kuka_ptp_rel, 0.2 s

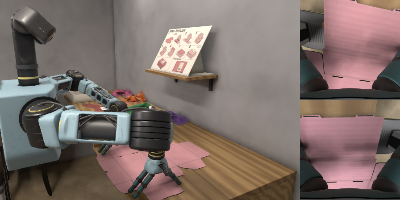R joints 98 49 -118 112 87 -68 -117, 422 -193 -3, -2 0 -100, -100 1 2, 112, tips 19 -92 115, 19 94 113, -19 95 113, -19 -94 113. L joints 97 47 -117 110 89 -69 -110, 424 185 -3, -4 0 -100, 99 16 -4, 112, tips 19 96 111, 19 -95 113, -19 -95 113, -19 96 111. Torso joints 636. Base. Camera 27 -866 528, 47 85 -24, 87 -48 0

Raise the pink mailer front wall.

R: PTP_REL {A1 -0.05, A2 -0.06, A3 0.02, A4 -0.16, A5 0.07, A6 0.01, A7 -0.10}
L: PTP_REL {A1 -0.05, A2 -0.09, A3 0.02, A4 -0.16, A5 0.06, A6 0.00, A7 -0.09}
L: SET_thumb({thumb_x 0.0, thumb_y -1.3, thumb_z 0.3})
SET_base({forward -6.9, left -1.7, turn_left 0.00})
